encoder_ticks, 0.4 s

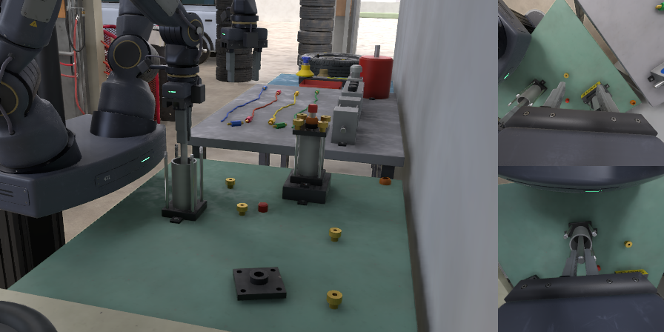R joints -31 37 21 116 -33 51 68, 293 40 180, 0 0 -100, -15 99 0, 14. L joints 17 -6 7 119 -21 65 -41, 312 316 273, 0 0 -100, 63 77 0, 60. Torso joints 538. Base. Camera 814 -864 473, -36 88 -33, 92 38 3
1690,2465,2283,3365,1671,2624,2817,14,2241,1984,2124,3397,1807,2785,1583,60,538,0,0,2048

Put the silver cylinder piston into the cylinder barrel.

1686,2494,2263,3379,1646,2582,2835,0,2241,1984,2125,3394,1808,2788,1582,60,537,0,0,2048
